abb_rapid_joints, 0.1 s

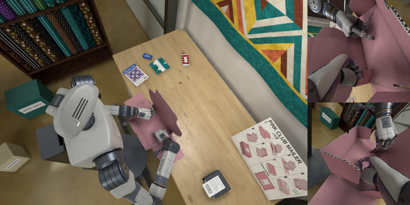R joints 9 36 -41 109 66 -68 -59, 335 -88 806, -1 6 -100, -11 99 6, 0, tips 33 78 95, 28 111 121, 5 41 64, -10 38 59, -22 37 54. L joints -26 15 -32 131 -22 -50 -31, 355 96 864, 57 36 -74, -55 83 -1, 0, tips 17 -40 124, 21 -53 125, 3 -51 125, -12 -44 117, -28 -49 110. Torso joints 780. Base. Camera 217 -314 2021, 15 37 -92, 90 -43 -2
T_ROB_R: MoveAbsJ [9.1,35.9,-40.8,109.5,66.5,-68.2,-58.6], vmax, fine, tool0;
T_ROB_R: g_MoveTo 0.0;
T_ROB_R: Set_thumb [32.5,78.2,94.8];
T_ROB_R: Set_index [28.5,111.3,120.9];
T_ROB_R: Set_middle [5.4,40.6,63.7];
T_ROB_R: Set_ring [-10.1,37.6,59.1];
T_ROB_R: Set_little [-22.1,37.4,54.5];
T_ROB_L: MoveAbsJ [-26.3,14.8,-32.0,130.7,-22.4,-50.2,-30.9], vmax, fine, tool0;
T_ROB_L: g_MoveTo 0.0;
T_ROB_L: Set_thumb [16.9,-40.3,123.8];
T_ROB_L: Set_index [21.0,-52.6,125.5];
T_ROB_L: Set_middle [3.0,-51.1,125.3];
T_ROB_L: Set_ring [-11.9,-44.3,116.7];
T_ROB_L: Set_little [-27.6,-49.4,109.6];
Set_torso [780.0];
Set_base [0.0,0.0,0.0];

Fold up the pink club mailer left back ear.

T_ROB_R: MoveAbsJ [9.7,35.1,-42.0,108.8,62.3,-68.8,-56.1], vmax, fine, tool0;
T_ROB_R: Set_thumb [33.3,78.6,95.1];
T_ROB_R: Set_index [22.4,95.4,125.5];
T_ROB_R: Set_middle [5.4,40.6,63.6];
T_ROB_R: Set_ring [-10.2,38.0,58.6];
T_ROB_R: Set_little [-21.8,37.5,53.8];
T_ROB_L: MoveAbsJ [-29.3,14.4,-31.4,127.9,-26.8,-42.9,-28.4], vmax, fine, tool0;
T_ROB_L: g_MoveTo 0.3;
T_ROB_L: Set_thumb [19.6,-74.5,105.3];
T_ROB_L: Set_index [19.2,-32.3,115.5];
T_ROB_L: Set_middle [4.5,-41.7,120.1];
T_ROB_L: Set_ring [-12.3,-48.1,121.7];
T_ROB_L: Set_little [-27.5,-50.2,109.6];
Set_torso [778.5];
